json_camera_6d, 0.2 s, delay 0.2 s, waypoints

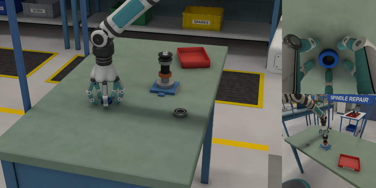R -131 20 1508, 2 89 46, 63 35 -70, 69, tips 0 -45 146, 37 -12 146, 24 32 146, -26 35 146, -39 -13 146. Base. Camera 724, -2 -89 -46
{"arm": {"position": [-0.131, 0.020, 1.508], "rotation": [0.780, -0.303, 0.548, 0.626, 0.352, -0.696], "gripper": 0.069, "thumb": [0.000, -0.045, 0.146], "index": [0.037, -0.012, 0.146], "middle": [0.024, 0.032, 0.146], "ring": [-0.026, 0.035, 0.146], "little": [-0.039, -0.013, 0.146]}, "base": [0.000, 0.000, 0.000]}

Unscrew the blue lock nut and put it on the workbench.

{"arm": {"position": [-0.130, -0.004, 1.496], "rotation": [0.780, -0.303, 0.548, 0.626, 0.351, -0.697], "gripper": 0.072, "thumb": [0.000, -0.042, 0.147], "index": [0.039, -0.013, 0.147], "middle": [0.026, 0.035, 0.147], "ring": [-0.025, 0.035, 0.147], "little": [-0.042, -0.014, 0.146]}, "base": [-0.001, 0.001, 0.000]}
